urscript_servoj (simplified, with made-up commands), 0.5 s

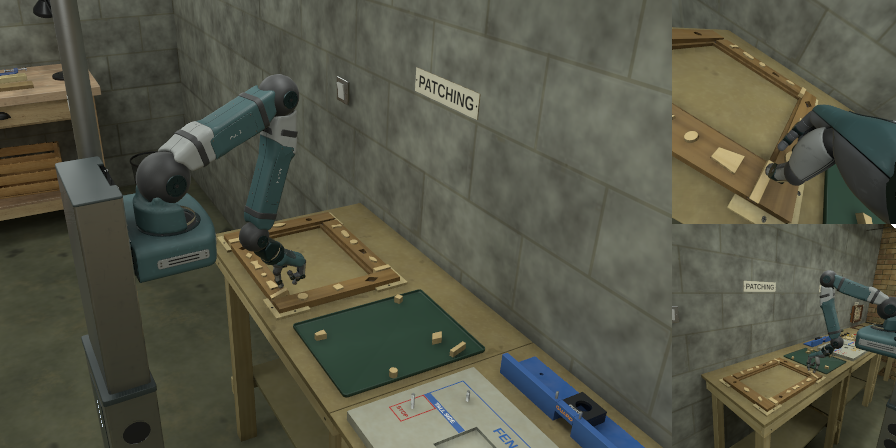R joints -14 63 138 -60 21, 395 113 61, 1 23 -97, 100 -4 0, 15, tips 15 24 125, 15 64 126, 6 43 74. Torso joints 862. Base. Camera -254 -1377 1073, 42 78 -46, 88 -47 0
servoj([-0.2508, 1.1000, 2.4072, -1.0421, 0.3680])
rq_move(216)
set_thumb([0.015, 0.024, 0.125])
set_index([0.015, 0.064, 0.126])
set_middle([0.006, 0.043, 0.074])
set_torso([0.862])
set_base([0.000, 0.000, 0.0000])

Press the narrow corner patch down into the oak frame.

servoj([-0.2676, 1.1171, 2.4533, -1.1061, 0.3740])
rq_move(241)
set_thumb([0.015, 0.032, 0.123])
set_index([0.016, 0.059, 0.124])
set_middle([0.006, 0.043, 0.072])
set_base([0.000, 0.000, 0.0007])
